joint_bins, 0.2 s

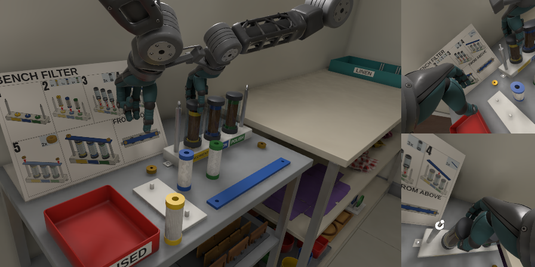R joints 4 9 -76 87 -30 -87 105, 264 26 172, 1 0 -100, 91 -42 1, 63, tips 15 8 125, 23 86 125, 7 85 125, -10 40 66. L joints -18 73 -64 122 -43 -44 104, 175 283 216, 0 0 -100, -98 17 0, 54, tips 15 -13 124, 23 -81 125, 6 -81 125, -10 -40 66. Torso joints 714. Base. Camera -324 630 487, 61 -66 -44, -70 -70 9

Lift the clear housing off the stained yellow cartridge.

122 105 146 107 127 102 164 154 128 127 128 128 126 128 128 126 128 128 128 128 128 128 128 129 128 128 128 143 128 128 128 128 128 128 128 128 128 128 128 128 127 128 128 128
